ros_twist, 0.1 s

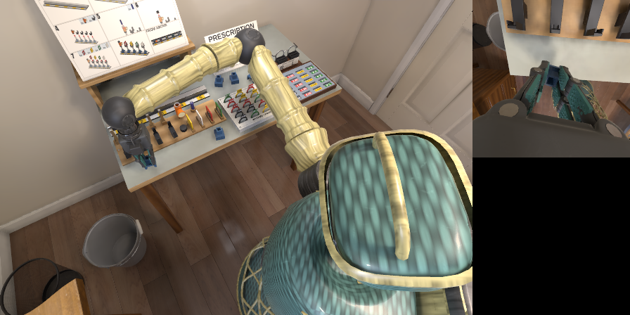R 655 -204 70, 0 1 -100, -85 -53 0, 20. Base. Camera 232 148 817, 14 -49 -86, -97 -26 -1

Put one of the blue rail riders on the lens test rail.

twist: {linear: {x: 0.084, y: -0.119, z: 0.102}, angular: {x: 0.00, y: -0.01, z: -0.63}}
gripper: {position: 0.000}
cmd_vel: {linear: {x: 0.000, y: 0.000}, angular: {z: 0.00}}
